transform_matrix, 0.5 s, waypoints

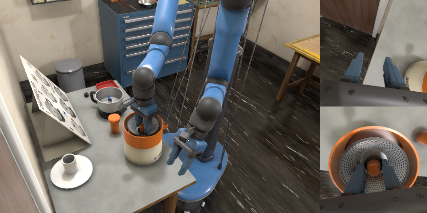R 434 240 150, 0 0 -100, 31 -95 0, 36. L 416 466 155, 51 13 -85, 24 -97 0, 44. Camera 743 915 860, -38 -67 -63, -89 46 4
right matrix: 0.949 0.314 -0.002 0.434 0.314 -0.949 -0.004 0.240 -0.003 0.003 -1.000 0.150; gripper: 0.036
left matrix: 0.825 0.243 0.510 0.416 0.208 -0.970 0.125 0.466 0.525 0.003 -0.851 0.155; gripper: 0.044

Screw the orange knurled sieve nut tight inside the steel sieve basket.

right matrix: 0.814 0.580 -0.001 0.434 0.580 -0.814 -0.005 0.240 -0.004 0.004 -1.000 0.150; gripper: 0.018
